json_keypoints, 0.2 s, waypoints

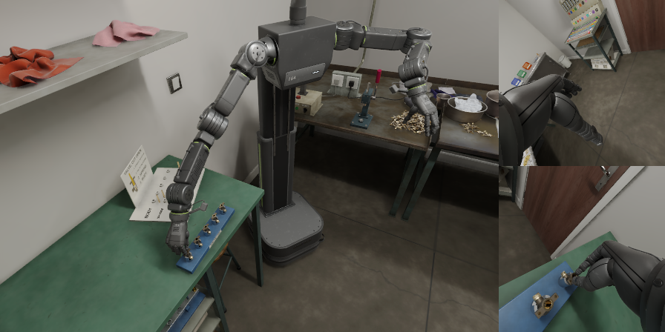R 448 -683 79, 0 1 -100, 82 -57 -1, 0, tips 12 29 105, 14 46 106, 6 36 61, -9 34 54, -18 33 49. L 524 220 316, 0 0 -100, -100 0 0, 81, tips 13 10 103, 18 -89 104, 3 -90 105, -11 -90 102, -24 -88 86. Base. Camera 1047 -675 880, -71 30 -64, 44 90 -6
{"right": {"points": [448.9, -684.0, 199.0, 440.1, -677.2, 79.1, 456.5, -688.7, 78.9], "thumb": [12.3, 28.7, 104.5], "index": [13.7, 45.9, 106.0], "middle": [5.5, 36.2, 61.1], "ring": [-8.6, 33.8, 54.3], "little": [-18.3, 32.7, 49.0]}, "left": {"points": [523.9, 220.2, 435.9, 473.3, 220.2, 316.0, 573.9, 220.2, 315.8], "thumb": [12.6, 10.3, 103.3], "index": [17.7, -89.0, 104.3], "middle": [3.3, -89.5, 105.3], "ring": [-10.5, -90.1, 102.1], "little": [-23.7, -87.9, 85.7]}, "base": [0.0, 0.0, 0.000]}

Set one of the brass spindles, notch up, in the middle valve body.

{"right": {"points": [448.8, -684.0, 199.0, 437.4, -675.4, 79.1, 459.1, -690.6, 78.9], "thumb": [12.3, 25.7, 104.5], "index": [12.9, 51.8, 105.7], "middle": [5.5, 36.2, 62.1], "ring": [-8.6, 33.8, 55.3], "little": [-18.2, 32.7, 50.0]}, "left": {"points": [523.9, 220.3, 435.8, 473.4, 220.2, 315.9, 574.0, 220.2, 315.8]}, "base": [0.0, 0.1, 0.000]}
